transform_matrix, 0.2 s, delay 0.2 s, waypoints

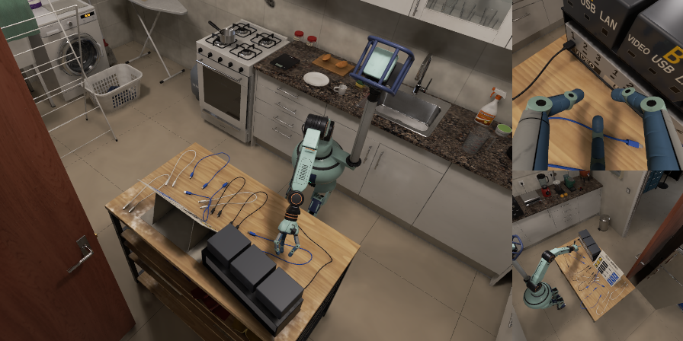R 681 254 130, 65 30 -70, 25 -95 -18, 46, tips 0 -31 147, 27 16 147, -27 16 146. Base. Camera 1502 633 1574, -57 -40 -72, -62 78 6
matrix: 0.717 0.252 0.649 0.681 0.060 -0.951 0.303 0.254 0.694 -0.179 -0.697 0.130; gripper: 0.046; thumb: 0.000 -0.031 0.147; index: 0.027 0.016 0.147; middle: -0.027 0.016 0.146
base: 0.000 0.000 0.000

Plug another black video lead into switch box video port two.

matrix: 0.745 0.101 0.659 0.656 0.032 -0.993 0.116 0.158 0.666 -0.065 -0.743 0.115; thumb: 0.000 -0.032 0.147
